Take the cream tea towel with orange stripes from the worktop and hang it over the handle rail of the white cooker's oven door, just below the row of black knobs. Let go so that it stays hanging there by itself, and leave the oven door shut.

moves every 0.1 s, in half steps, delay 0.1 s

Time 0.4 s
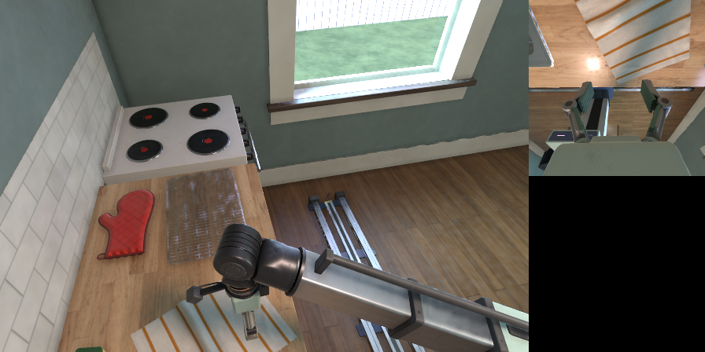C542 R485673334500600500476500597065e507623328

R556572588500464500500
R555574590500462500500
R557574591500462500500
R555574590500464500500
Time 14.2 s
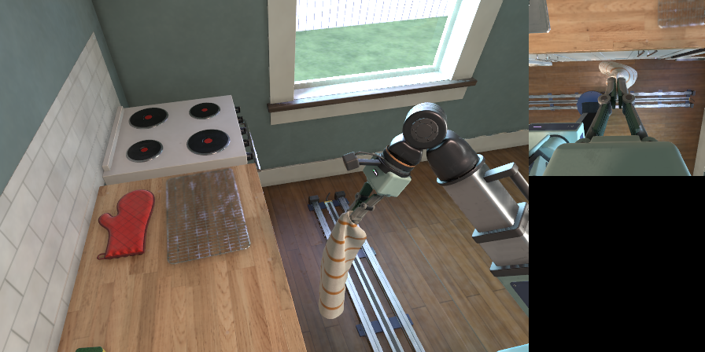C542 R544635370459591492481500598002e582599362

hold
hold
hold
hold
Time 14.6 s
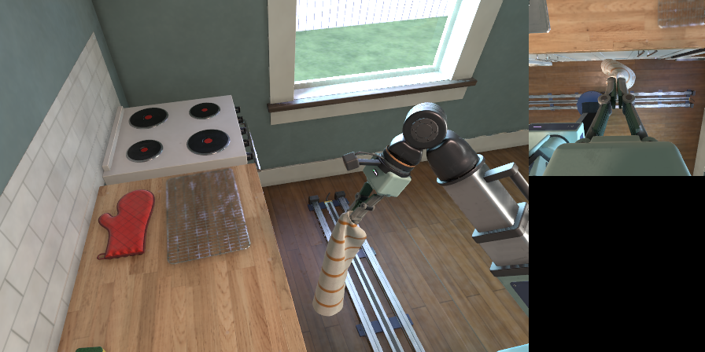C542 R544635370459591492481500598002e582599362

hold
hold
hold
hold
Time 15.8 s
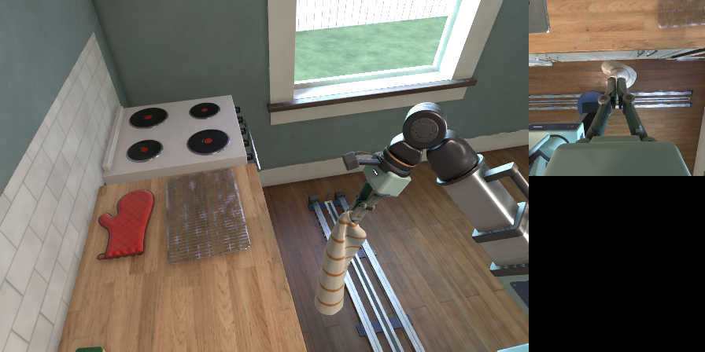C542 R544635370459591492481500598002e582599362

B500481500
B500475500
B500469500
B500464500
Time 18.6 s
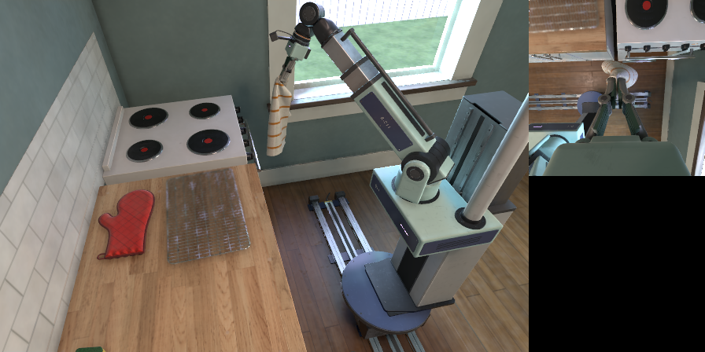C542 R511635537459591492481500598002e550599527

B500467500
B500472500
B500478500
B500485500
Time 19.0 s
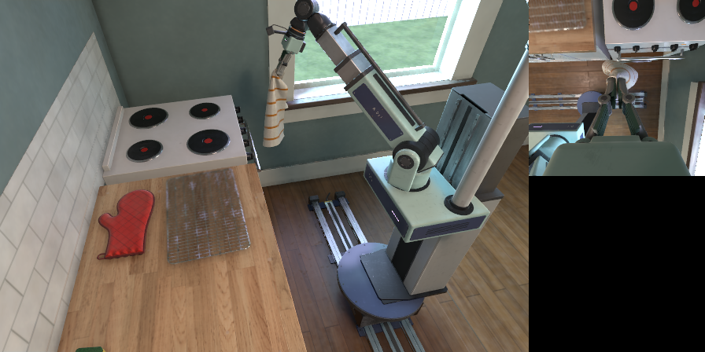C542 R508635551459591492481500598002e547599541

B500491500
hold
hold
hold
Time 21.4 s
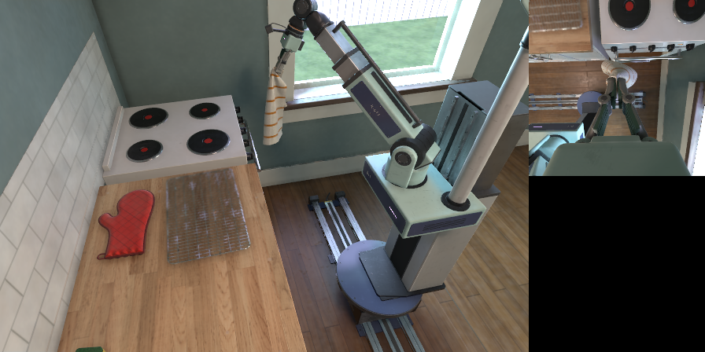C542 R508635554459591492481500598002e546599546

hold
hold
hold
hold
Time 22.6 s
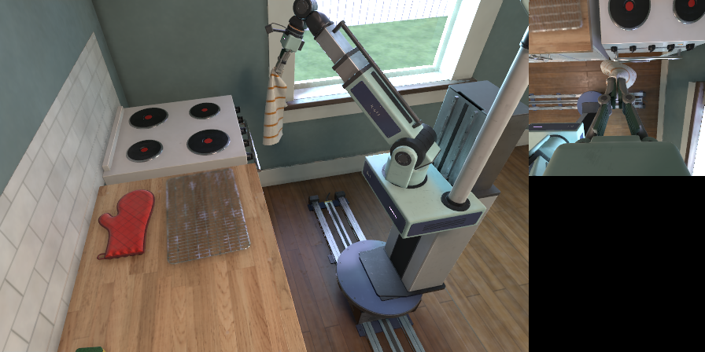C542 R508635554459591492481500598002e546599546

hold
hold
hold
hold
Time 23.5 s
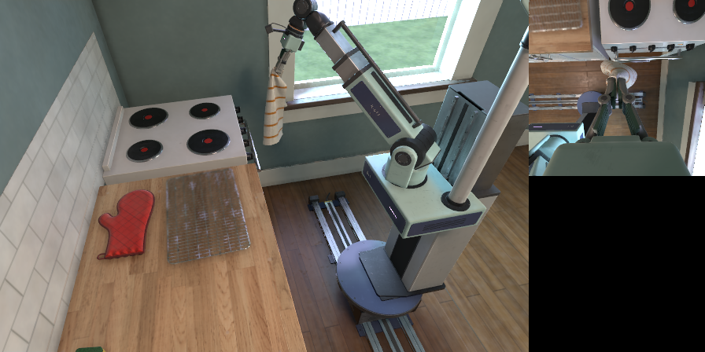C542 R508635554459591492481500598002e546599546

hold
hold
hold
hold
R483524521506486496500
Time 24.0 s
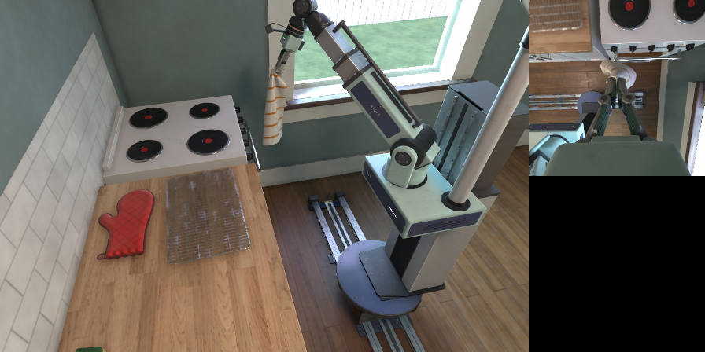C542 R508635554459591492481500598002e546599546

R466548543512474492500
R452566563516464487500
R446572567518460486500
R438570562519462484500
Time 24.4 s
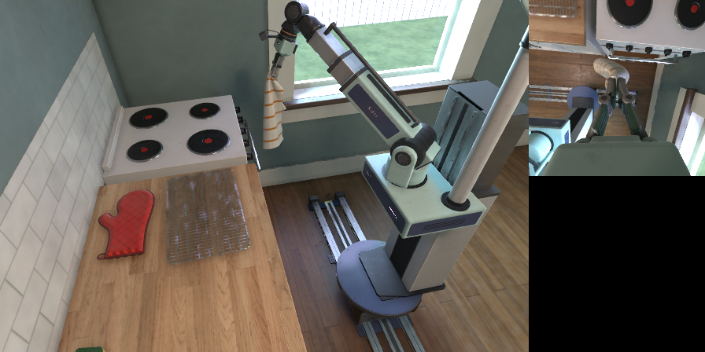C542 R502643560464593492467495594002e540603550

R427566551517468483500
R406558537512478481500
R390552524508490479500
R375546512506496479500
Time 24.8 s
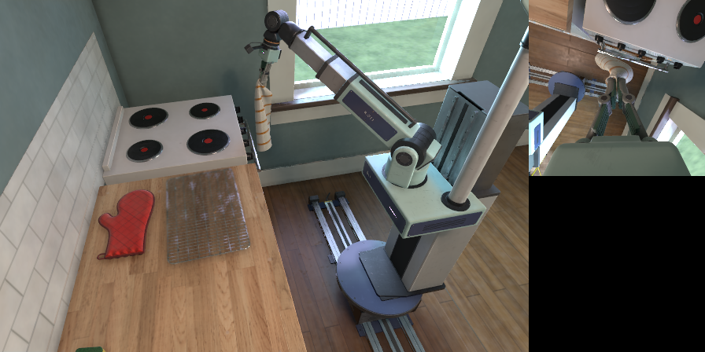C542 R490653568475597495450492586002e524609558

R373546507504500478500
R383552508503500480500
R402564514503500482500
R433578523503500486500
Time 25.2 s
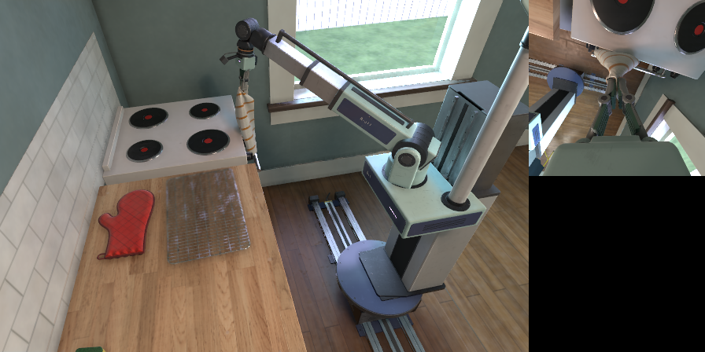C542 R469661570487599497449496586002e499614559

R461590534502500490500
R479594550502502494500
R484594563500504500500
R486588574499506502500
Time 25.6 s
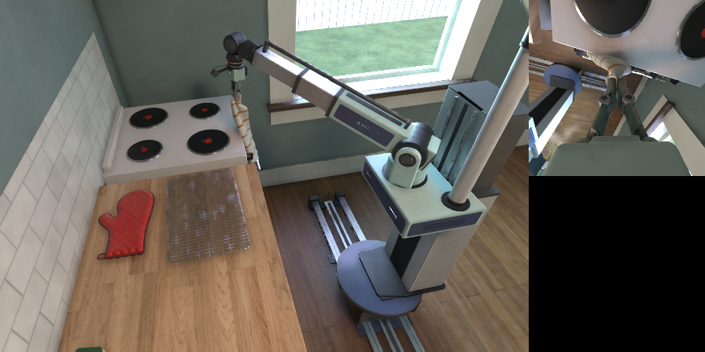C542 R462676576493600499449498586002e487625563

R486584580499506504500
R488580587500510506500
R488576587499512508500
R491574591498516510500
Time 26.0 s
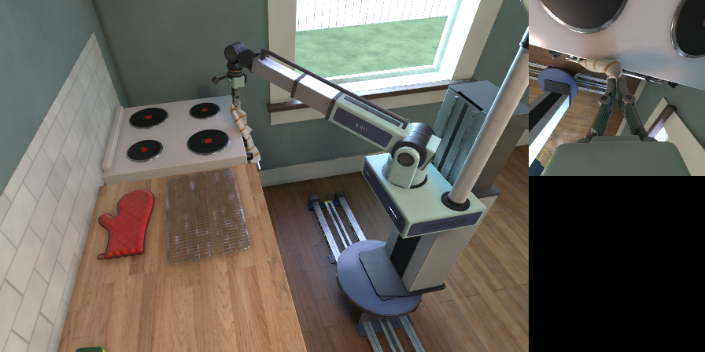C542 R460690589491600498453497588002e485637575

R494572592496516511500
R503572593494516515500
R511570592495516519500
R523568590493518523500
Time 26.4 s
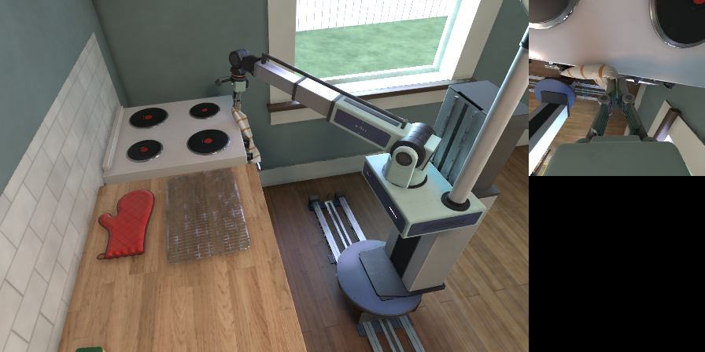C542 R459702604484599496461497592002e486648589

R532568590492518527500
R535570587491516529500
R535576580490514531500
R533580575490514531500
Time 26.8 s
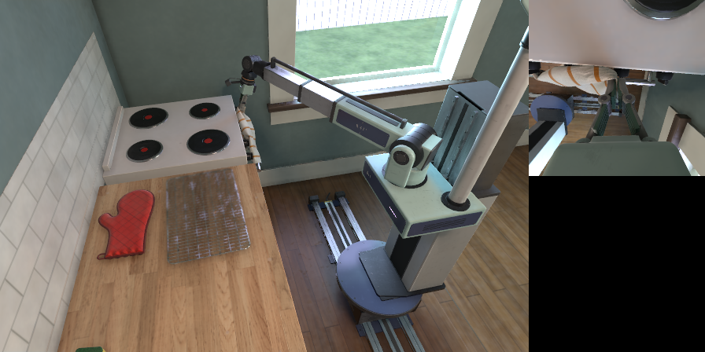C542 R463714619469595494471497596002e497660603

R529584569491514529500
R520588564492512527500
R510590557492508525500
R499592551493506523500
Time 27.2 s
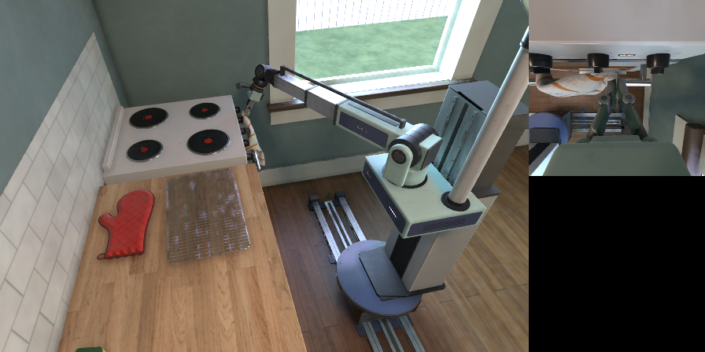C542 R467728630453588491478498598002e509676615

R495590545493506519500
R495566530495504513500
hold
hold
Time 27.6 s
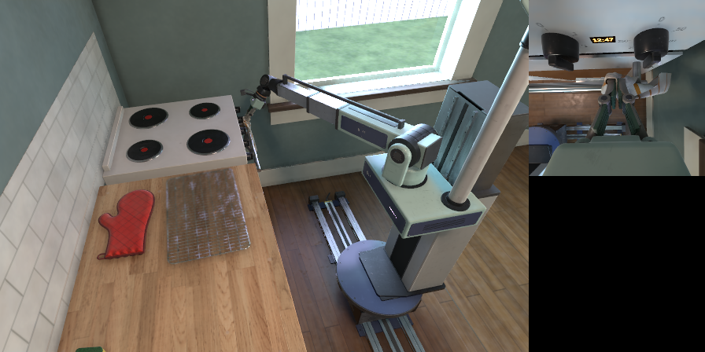C542 R467741637445582489481500598002e513691623

hold
hold
hold
hold
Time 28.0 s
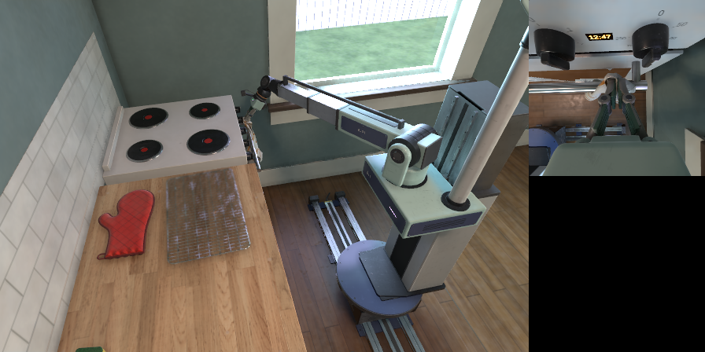C542 R467742637444582489481500598002e514693624

hold
hold
R510462487501500492500
R520426471503500486500
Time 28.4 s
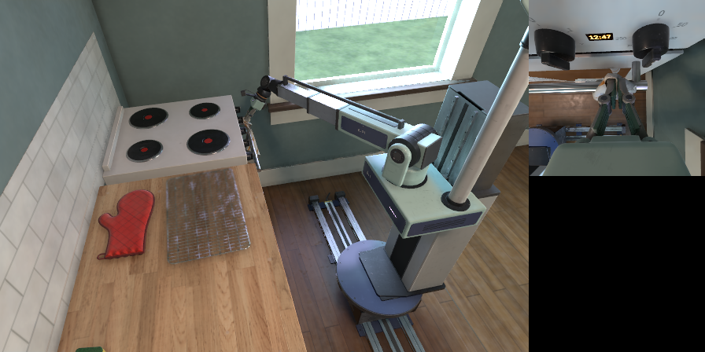C542 R467741637444582489481500598002e514693624

R527394459503500480500
R531386454504502478500
R531384452505500476500
R529384447504498478500
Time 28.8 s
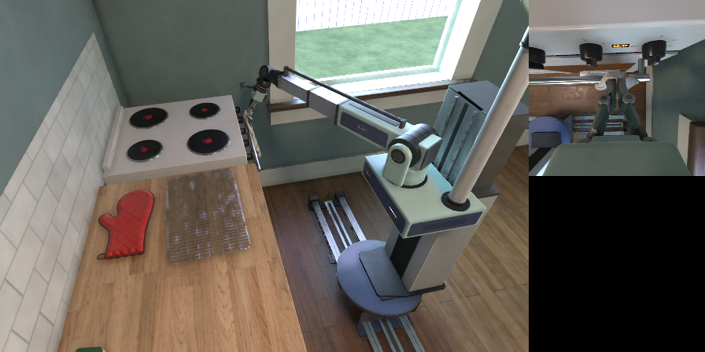C542 R471725631453588491481500598002e513678618

R528384440505494482500
R526384433506490485500
R526384427507488488500
R523384423506488490500
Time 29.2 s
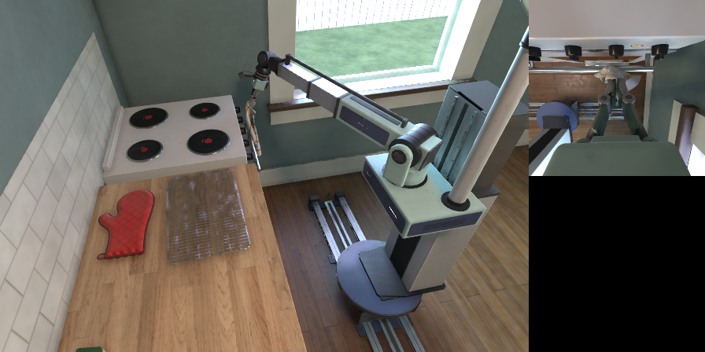C542 R476706621463593493478498597002e513659608

R524386421506488490500
R524386421506486490500
R522386421506486490500
R522386421504486489500
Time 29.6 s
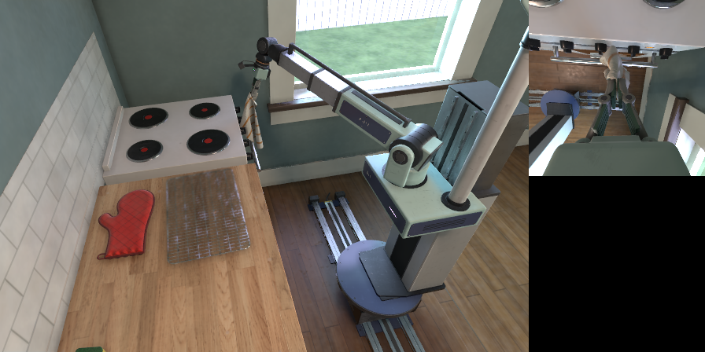C542 R480687608469595494470496595002e514641596

R522388421504488489500
R518394419504486489500
R512404414506484490500
R503418409505480491500
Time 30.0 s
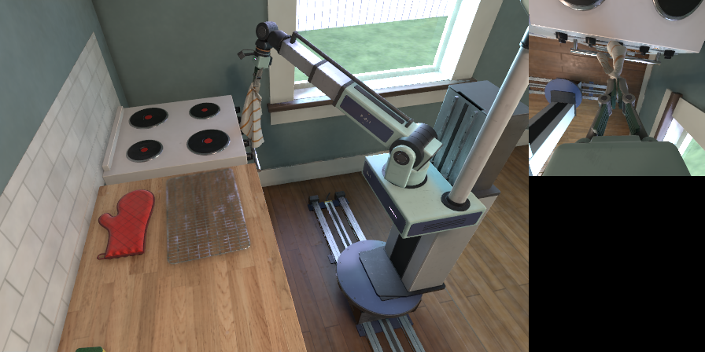C542 R484668595475597496463495593002e515624583

R496430406505480491500
R488442410505480493500
R474464423505484491500
R460484444504488491500
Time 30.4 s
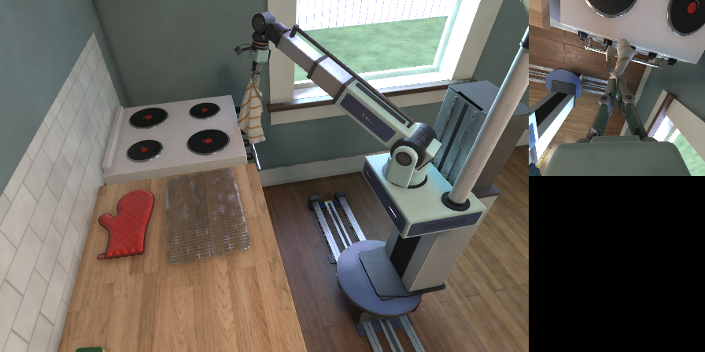C542 R483657580480598497453493588002e512613570

R444508463502494490500
R434522477502498490500
R429530483502500490500
R430530486502500490500
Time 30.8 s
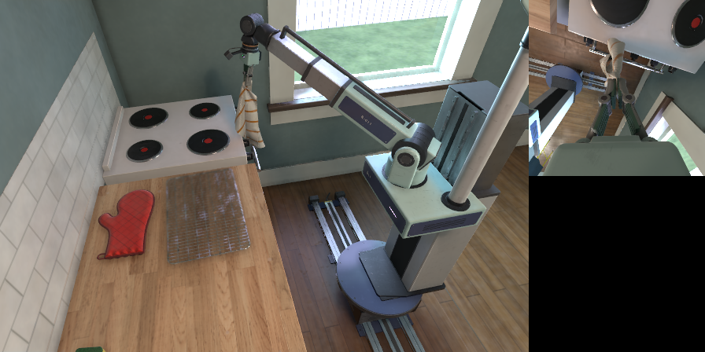C542 R474658573486599498449495586002e503611563

R450520491
R472512495
hold
hold
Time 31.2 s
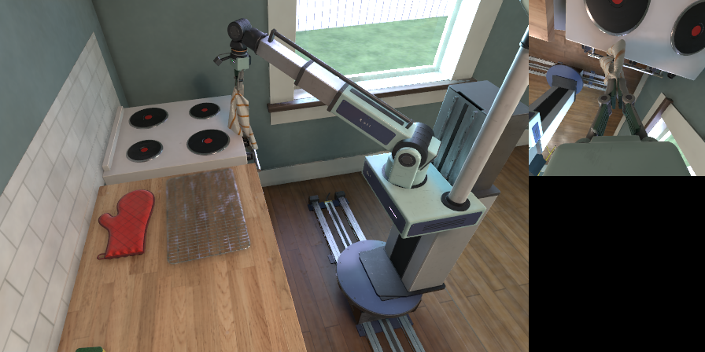C542 R466661572490599499449496586002e492614561

hold
hold
hold
hold
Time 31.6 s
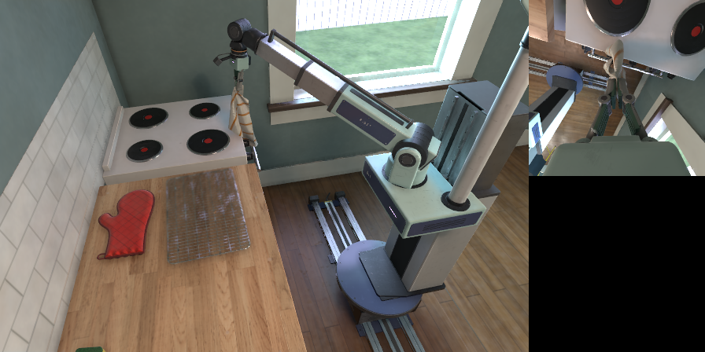C542 R466661572490599499449496586002e492614561

hold
hold
hold
hold
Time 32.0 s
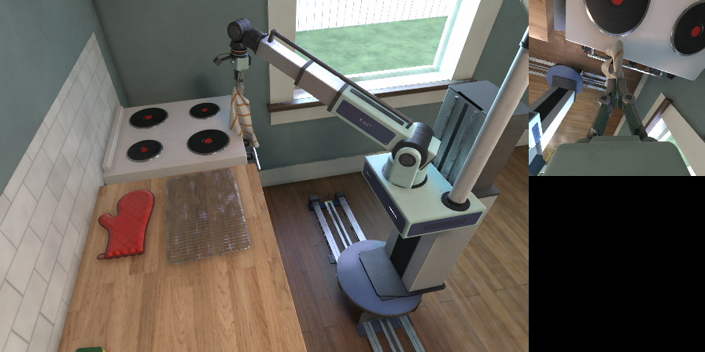C542 R466661572490599499449496586002e492614561

hold
hold
hold
hold
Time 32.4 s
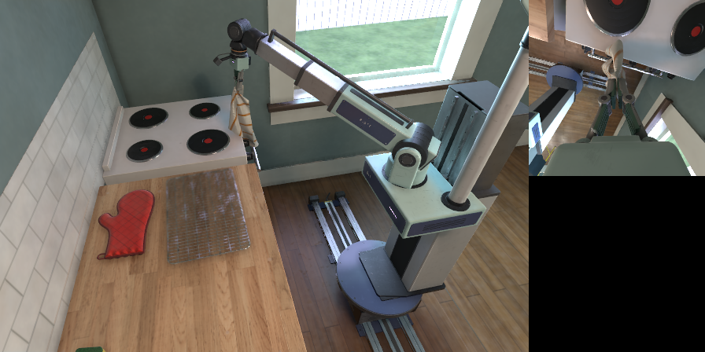C542 R466661572490599499449496586002e492614561

hold
hold
hold
hold
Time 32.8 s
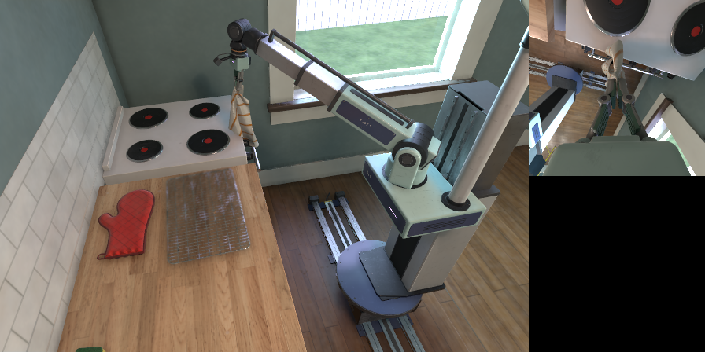C542 R466661572490599499449496586002e492614561

hold
hold
R494500510501486498500
R489502522503472499500
R483502532503462499500
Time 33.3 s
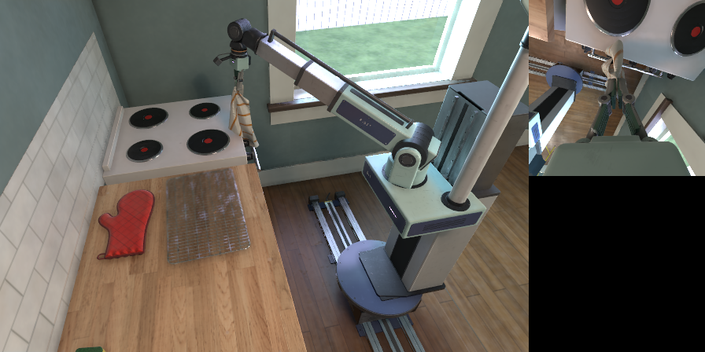C542 R466661572490599498448496585002e491614561

R483504534504460500500
R483508532504460500500
R486516531504462500500
R488528525503464499500
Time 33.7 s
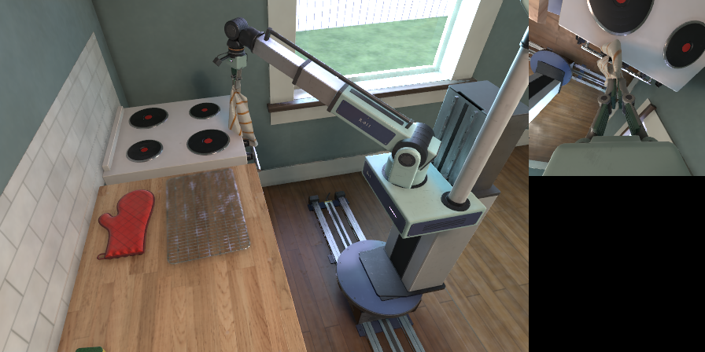C542 R463662577491600498430495572002e488614566

R492536521503468499500
R495530513503478499500
R498516506
hold
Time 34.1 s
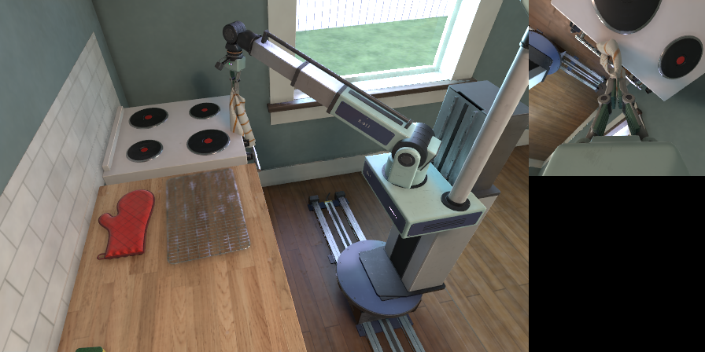C542 R462667581492600498418494558002e486618569

hold
hold
hold
hold
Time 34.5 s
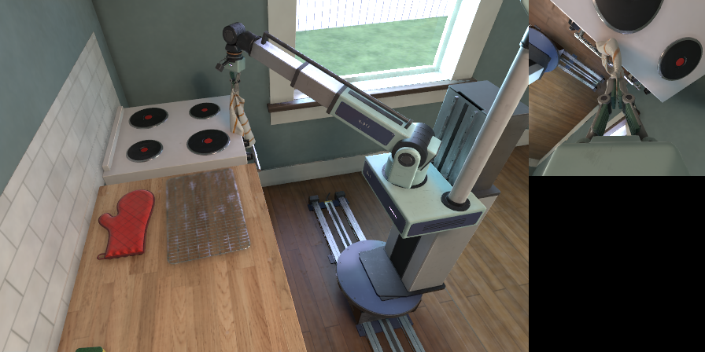C542 R461667581492600499417494556002e486619569

hold
R496524509500504500500
R493548519501508498500
R488566532499512497500
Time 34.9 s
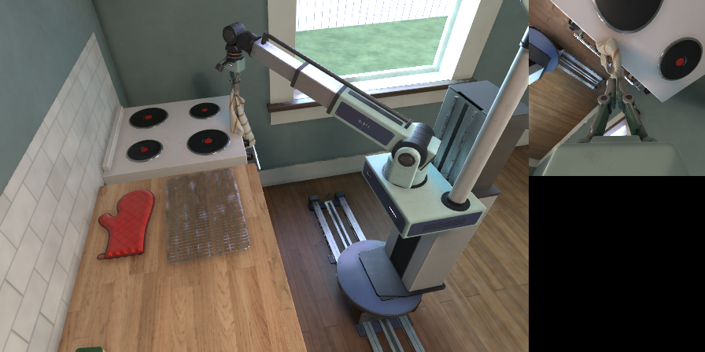C542 R461668581492600499418494557002e486620569

R487570540499516497500
R488570549498522499500
R489568556497526501500
R489566562497528501500
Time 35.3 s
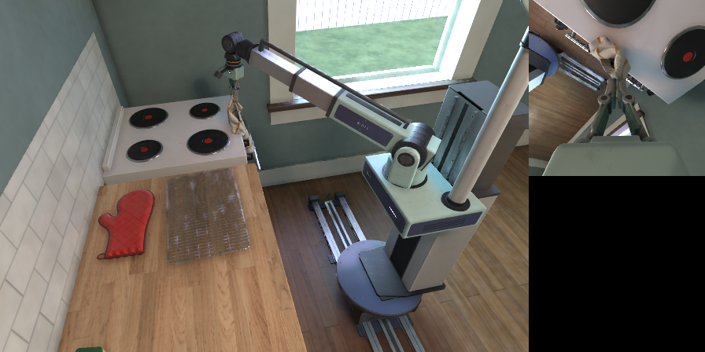C542 R459679587493600499423495563002e483629575

R490562560497528501500
R492544544499520502500
R497524525
hold
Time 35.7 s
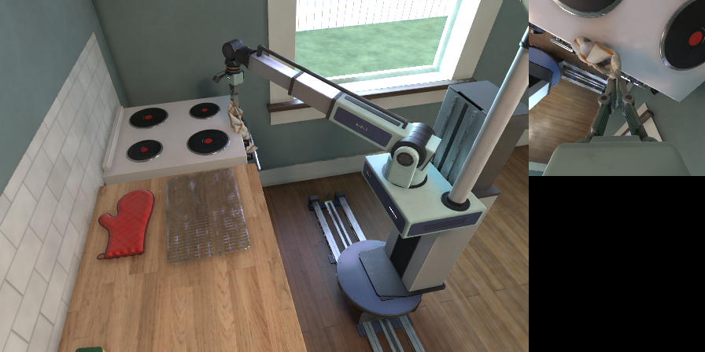C542 R457689597492600498433496574002e481638583

hold
hold
hold
hold
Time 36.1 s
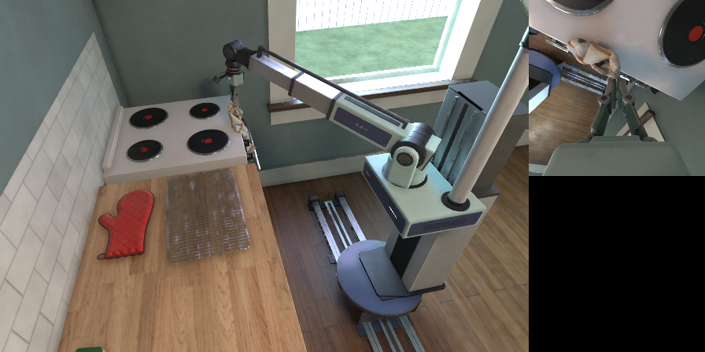C542 R457690598492600499435495575002e482639584

hold
R494504526497512501500
R488510553497522501500
R486516576497530501500
R485520582497532503500
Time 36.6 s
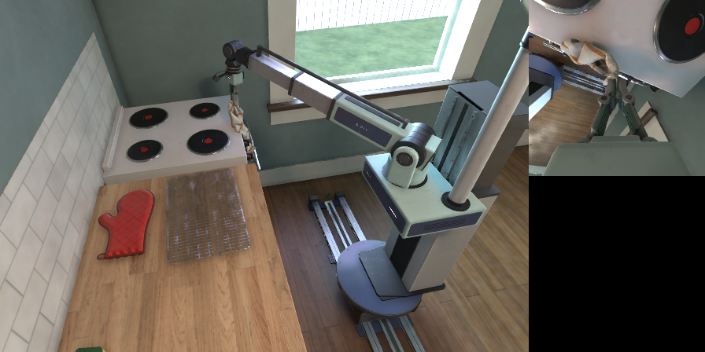C542 R456691603491600499440496580002e481640587

R489528579496534505500
R493538574495534507500
R495548569495534507500
R499552564495532509500
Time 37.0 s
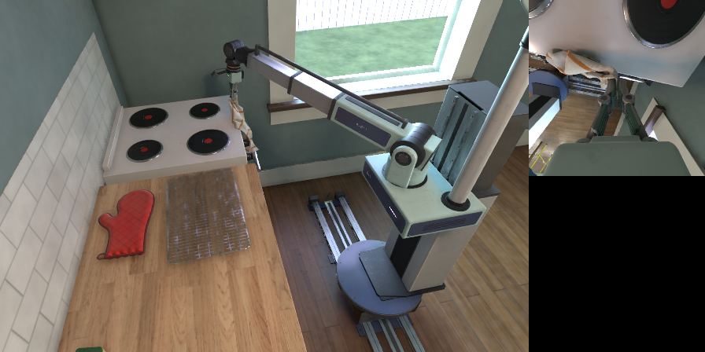C542 R454696615488599498456497590002e479643600

R498538544
R501522524499512504500
hold
hold
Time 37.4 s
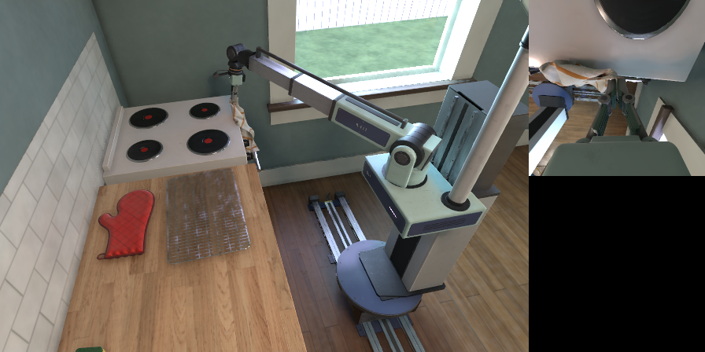C542 R454702622485599497467498595002e481650608

hold
hold
R502478477501502498500
R505456455
R506438436500502496500
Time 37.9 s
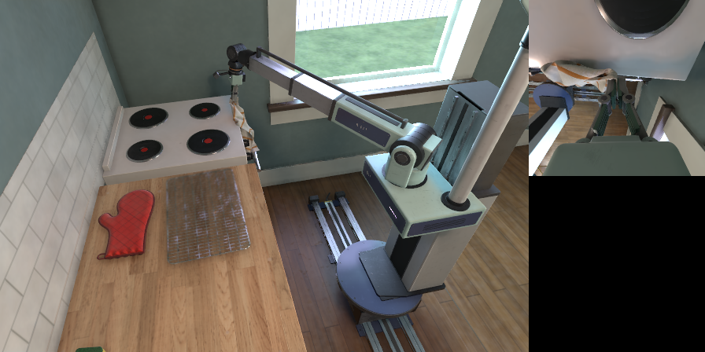C542 R454701621485599498468497595002e481649607

R508434430500504496500
R507434432
R508434430500504496500
R510438429500504496500
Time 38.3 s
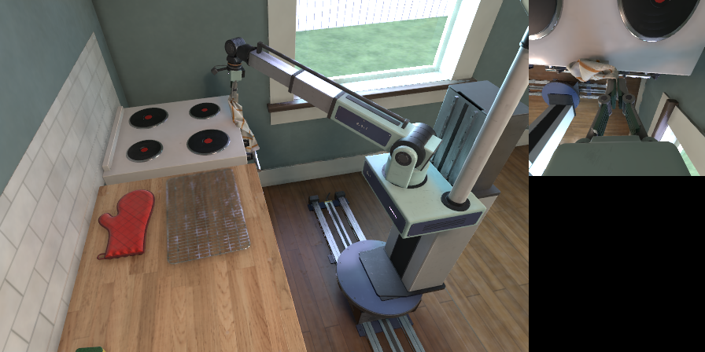C542 R455690610487599498470498595002e482640597

R510442429500506496500
R513446428499508497500
R512448430499510497500
R515452429499510497500
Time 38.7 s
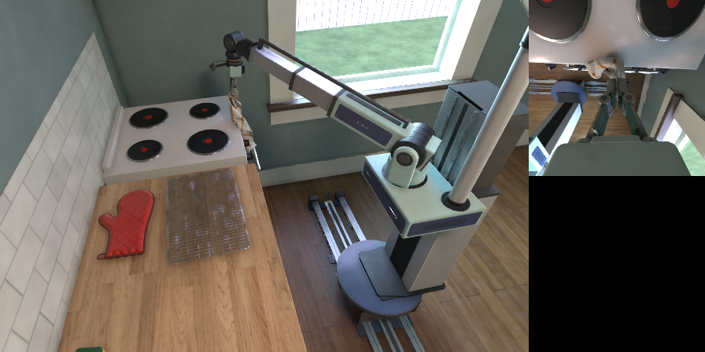C542 R457680598489599498473499596002e483631586

R513452428500510496500
R515454429500510496500
R513456432500510496500
R509468450
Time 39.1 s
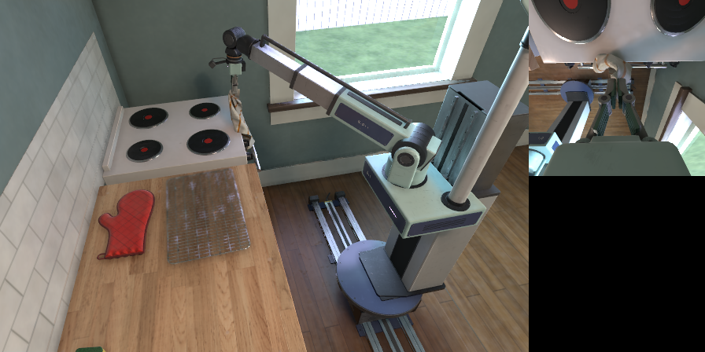C542 R460672586491600499479499598002e485624575

hold
hold
hold
hold
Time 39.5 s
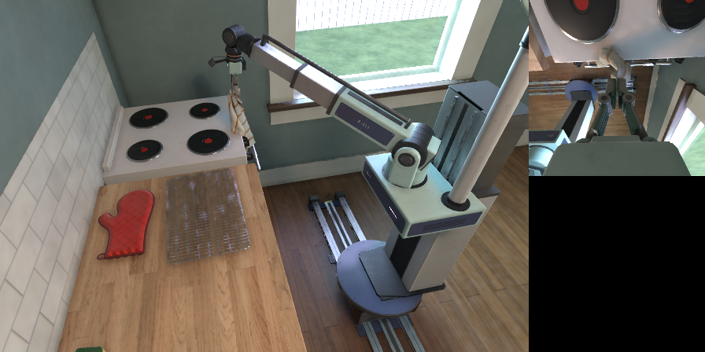C542 R461669581492600499481499598002e485621569

hold
hold
hold
R501506486496512505500
